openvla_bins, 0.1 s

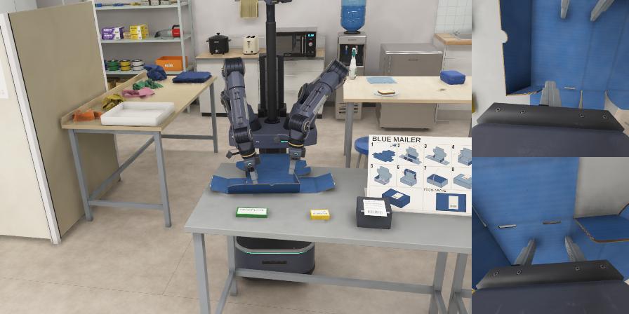R 90 103 2047, 27 89 37, 6 -39 92, 60. L 244 63 1961, -10 91 39, 7 -39 92, 0. Base. Camera 912, -5 -92 -39

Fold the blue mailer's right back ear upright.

128 128 128 128 128 128 140 139 123 140 128 127 131 1 128 128 128
